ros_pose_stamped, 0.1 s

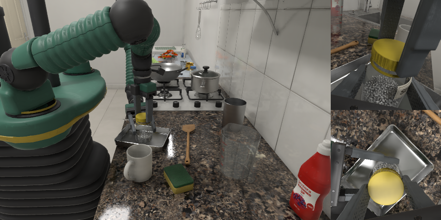R 345 31 113, 0 0 -100, 64 -77 0, 60. L 346 26 53, 24 -91 -34, -97 -25 0, 71. Base. Camera 391 -767 496, 5 91 -41, 100 -5 1
right_pose: {position: {x: 0.3446, y: 0.0307, z: 0.1133}, orientation: {x: -0.940, y: -0.342, z: 0.001, w: 0.001}}
right_gripper: {position: 0.0600}
left_pose: {position: {x: 0.3461, y: 0.0258, z: 0.0531}, orientation: {x: 0.648, y: -0.499, z: 0.455, w: 0.353}}
left_gripper: {position: 0.0710}
base: {forward: 0.0000, left: 0.0000, turn_left: 0.000}

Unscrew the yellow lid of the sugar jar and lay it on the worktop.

right_pose: {position: {x: 0.3448, y: 0.0307, z: 0.1172}, orientation: {x: -0.932, y: -0.363, z: 0.002, w: 0.001}}
right_gripper: {position: 0.0502}
left_pose: {position: {x: 0.3462, y: 0.0259, z: 0.0529}, orientation: {x: 0.647, y: -0.500, z: 0.455, w: 0.352}}
left_gripper: {position: 0.0613}
base: {forward: 0.0000, left: -0.0001, turn_left: 0.000}
